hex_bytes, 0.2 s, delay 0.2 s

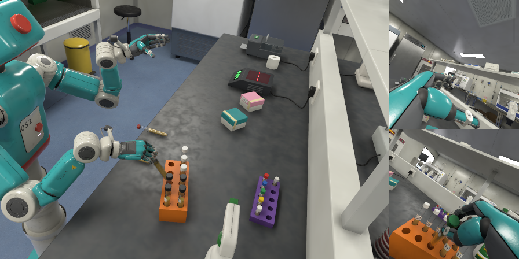R -65 522 540, 55 75 38, 82 -56 -10, 10, tips 10 20 82, 14 39 82, 3 40 83, -8 34 80, -18 36 72. L -68 316 769, 89 -4 -46, -40 42 -81, 63, tips 10 8 81, 14 -69 82, 3 -70 83, -8 -70 80, -19 -69 68. Camera 684, 7 62 78, 99 -11 0

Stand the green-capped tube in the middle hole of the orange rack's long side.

7F87ED80F81A7FD80BFFF800800800800800800800800800800800800800800800800800800800800800000800800800800800800800800800800800800800800800
